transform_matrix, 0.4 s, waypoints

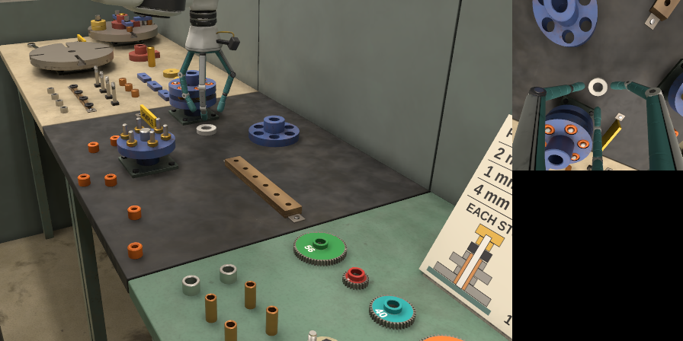R 614 127 57, 0 0 -100, -100 -1 0, 59, tips 0 -36 199, 31 18 200, -32 18 200. Base. Camera 100 -1052 524, 43 79 -44, 88 -48 1
matrix: 0.007 -1.000 -0.002 0.614 -1.000 -0.007 -0.001 0.127 0.001 0.002 -1.000 0.057; gripper: 0.059; thumb: 0.000 -0.036 0.199; index: 0.031 0.018 0.200; middle: -0.032 0.018 0.200
base: 0.000 0.000 0.000

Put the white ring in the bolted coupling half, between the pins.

matrix: 0.007 -1.000 -0.002 0.613 -1.000 -0.007 -0.001 0.126 0.001 0.002 -1.000 0.012; gripper: 0.060; middle: -0.031 0.018 0.200
